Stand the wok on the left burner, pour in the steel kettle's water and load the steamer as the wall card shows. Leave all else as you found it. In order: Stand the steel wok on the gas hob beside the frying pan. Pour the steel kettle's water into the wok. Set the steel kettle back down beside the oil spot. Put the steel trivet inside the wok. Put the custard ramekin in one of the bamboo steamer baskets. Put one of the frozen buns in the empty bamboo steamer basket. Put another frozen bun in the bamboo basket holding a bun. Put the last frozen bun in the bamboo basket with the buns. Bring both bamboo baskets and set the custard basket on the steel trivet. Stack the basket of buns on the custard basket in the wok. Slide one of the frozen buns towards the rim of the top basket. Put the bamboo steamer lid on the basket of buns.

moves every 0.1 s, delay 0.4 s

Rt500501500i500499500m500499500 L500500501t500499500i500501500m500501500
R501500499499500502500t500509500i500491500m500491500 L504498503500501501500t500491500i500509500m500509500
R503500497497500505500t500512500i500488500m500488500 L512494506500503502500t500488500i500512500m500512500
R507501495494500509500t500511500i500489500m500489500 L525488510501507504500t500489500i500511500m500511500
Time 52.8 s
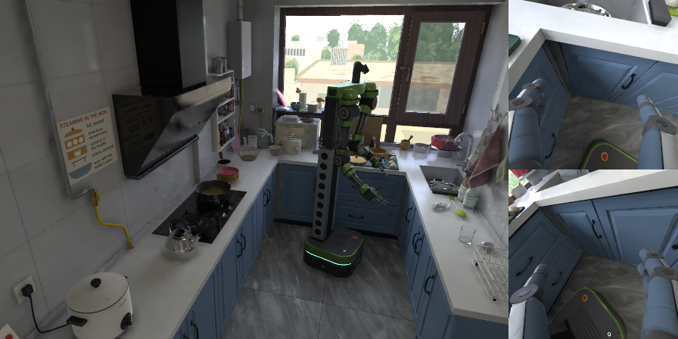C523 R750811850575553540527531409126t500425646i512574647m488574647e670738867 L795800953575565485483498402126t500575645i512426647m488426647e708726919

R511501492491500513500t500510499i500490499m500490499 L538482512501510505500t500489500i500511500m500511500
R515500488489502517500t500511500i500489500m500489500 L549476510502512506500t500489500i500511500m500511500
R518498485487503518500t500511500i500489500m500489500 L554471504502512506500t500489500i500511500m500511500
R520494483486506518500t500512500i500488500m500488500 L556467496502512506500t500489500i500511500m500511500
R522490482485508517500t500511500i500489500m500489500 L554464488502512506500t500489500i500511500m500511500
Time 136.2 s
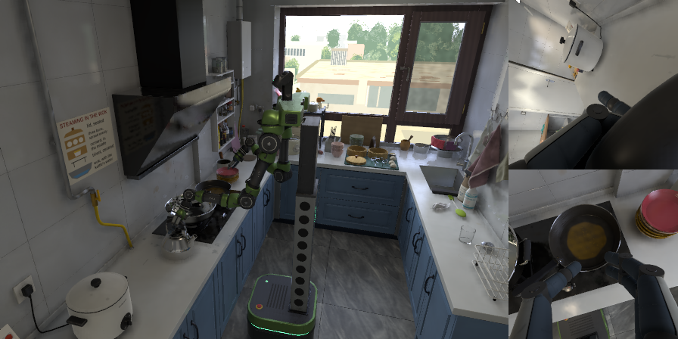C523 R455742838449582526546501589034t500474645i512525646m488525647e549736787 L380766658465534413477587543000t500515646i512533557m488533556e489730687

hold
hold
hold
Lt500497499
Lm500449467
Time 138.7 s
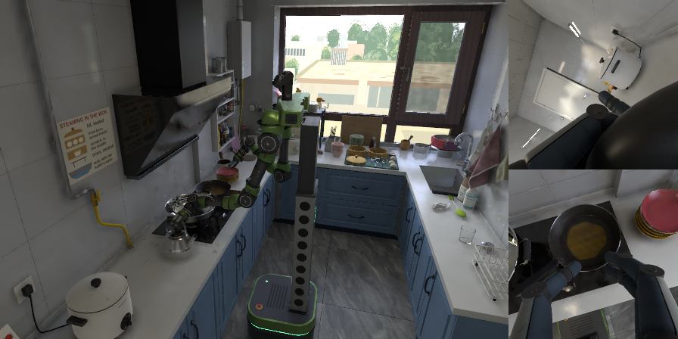C523 R455742838449582526546501589034t500474645i512525646m488525647e549736787 L380757658464484408463593499000t500516647i512533557m488533556e489730690

hold
Lt500499500i500473470m500472469
Lt500516503i500493491m500493489
Lt500554500i500502536m500503534
Lt500580484i500473579m500476577
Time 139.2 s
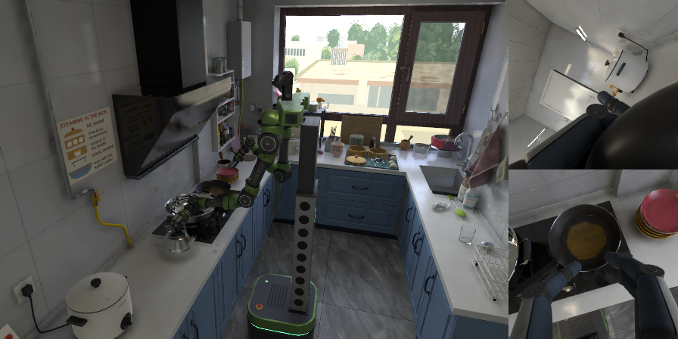C523 R455742838449582526546501589034t500474645i512525646m488525647e549736787 L381756658464480409461592495000t500515646i512533557m488533556e489730690

Lt500571478i500414594m500418594
Lt500551476i500356566m500359568
Lt500537476m500351562
Lt500530477m500339548
Lm500332537
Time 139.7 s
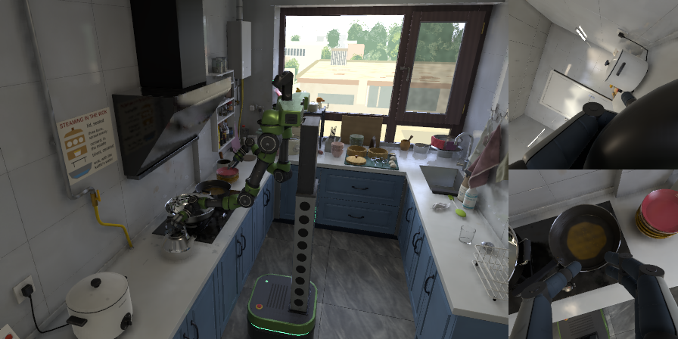C523 R455742838449582526546501589034t500474645i512525646m488525647e549736787 L381756658464480409461592495009t500569648i512543563m488543563e489730690

Lm500331537
Lm500331537
hold
hold
Lm500330537
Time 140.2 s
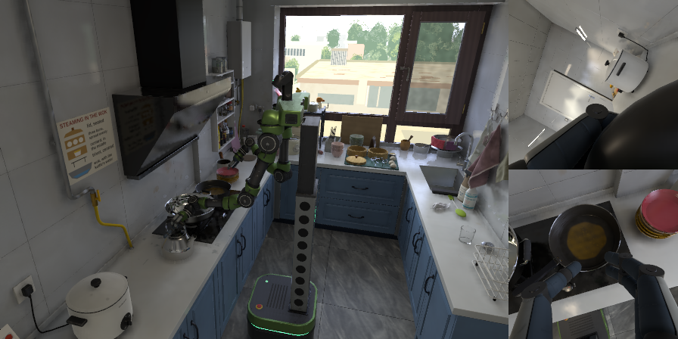C523 R455742838449582526546501589034t500474645i512525646m488525647e549736787 L381756658464480409461592495026t500588639i512545562m488544562e489730690

Lm500328533
hold
hold
Lm500328532
Li500352567
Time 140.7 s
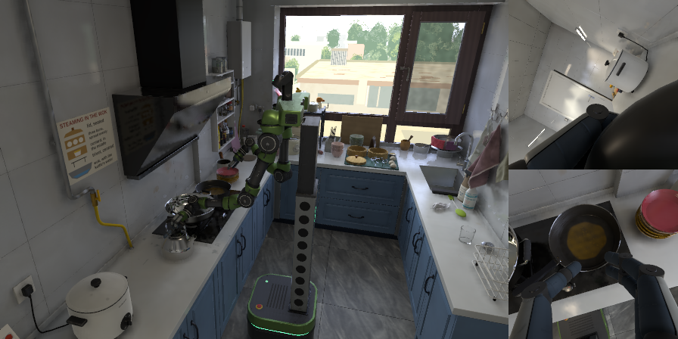C523 R455742838449582526546501589034t500474645i512525646m488525647e549736787 L381756658464480409461592495026t500588639i512545562m488545562e489730690

hold
hold
Lm500329533
hold
Lm500329534
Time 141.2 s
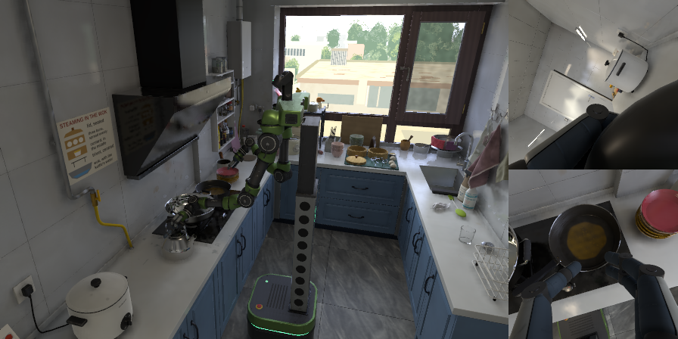C523 R455742838449582526546501589034t500474645i512525646m488525647e549736787 L381756658464480409461592495026t500588639i512545562m488545562e489730690

hold
hold
Lm500329535
hold
hold
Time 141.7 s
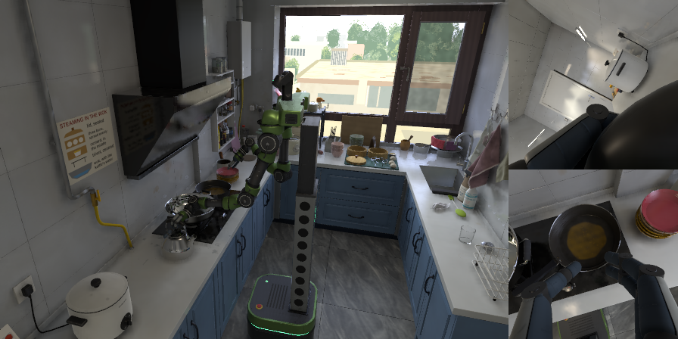C523 R455742838449582526546501589034t500474645i512525646m488525647e549736787 L381756658464480409461592495026t500588639i512545562m488545562e489730690

Li500352567
hold
hold
Lt500520482
Lm500329534
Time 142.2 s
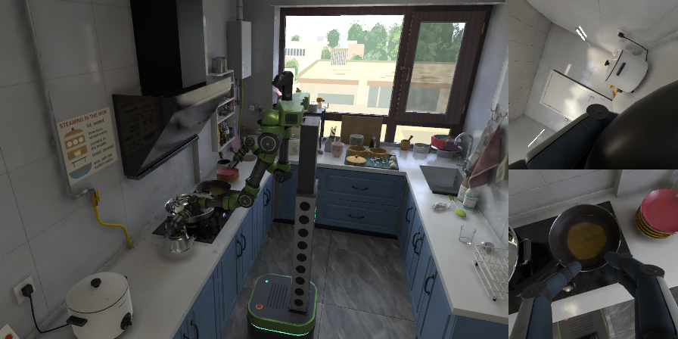C523 R455742838449582526546501589034t500474645i512525646m488525647e549736787 L381756658464480409461592495026t500588639i512545562m488545562e489730690

hold
hold
Lt500520483m500329536
Lt500509492i500361575m500364577
Lt500485506i500384588m500378586
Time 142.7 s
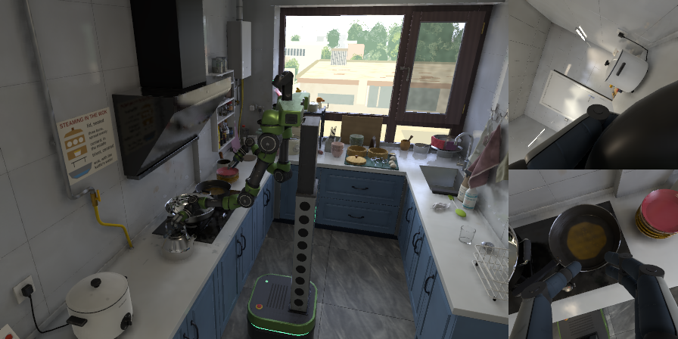C523 R455742838449582526546501589034t500474645i512525646m488525647e549736787 L381756658464480409461592495025t500588639i512546562m488546562e489730690

Lt500451512i500404594m500407594
Lt500424503i500435594m500440593
Lt500411480i500450585m500444587
Lt500432472m500443574
Lt500453476
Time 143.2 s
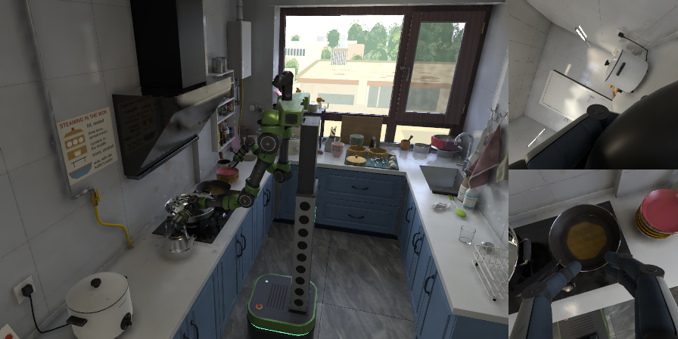C523 R455742838449582526546501589034t500474645i512525646m488525647e549736787 L381756658464480409461592495000t500560650i512547569m488547568e489730690

Lt500478485i500463528m500459523
Lt500494493i500470511m500467509
Lt500506497i500466493m500467494
Lt500514498i500462479m500461479
Lt500521503i500456485m500456485
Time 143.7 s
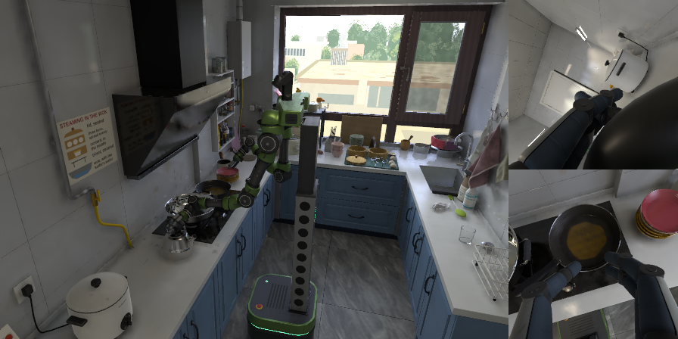C523 R455742838449582526546501589034t500474645i512525646m488525647e549736787 L381757658464480409461592495000t500483640i512529638m488527641e489730690

Lt500524508i500461498m500461497
Lt500528512i500465505m500465505
Lt500530515i500471505m500471506
Li500472506
Lt500534519i500473510m500474510
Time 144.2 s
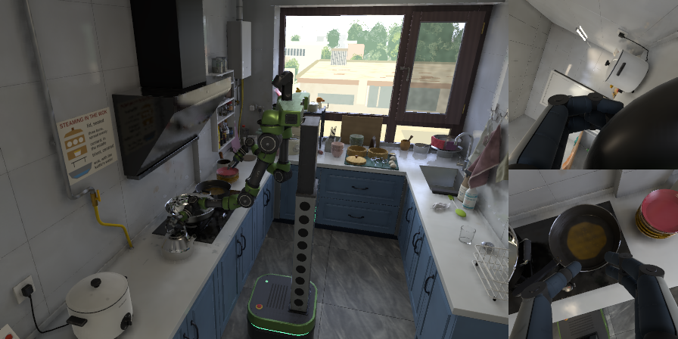C523 R455742838449582526546500589034t500474645i512525646m488525647e549736787 L381757658464480409461592495000t500469623i512517605m488517605e489730690

Lt500553527i500467524m500469524
Lt500586530i500445541m500445541
Lt500607523i500423545m500425545
Lt500590511i500419526m500426531
Lt500582505i500435510m500431511
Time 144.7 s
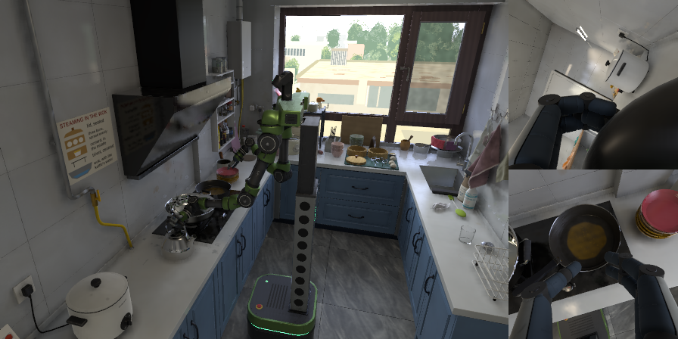C523 R455742838449582526546500589034t500474645i512525646m488525647e549736787 L381757658464479409461592494000t500468622i512512606m488513606e489730690

Lt500531491i500472493m500468493
Lt500512496
Lt500505498i500495498m500494497
Rt500492500i500509500m500509500 L504498503t500499500m500499499
Rt500483500i500517500m500517500 L508495510i500501500
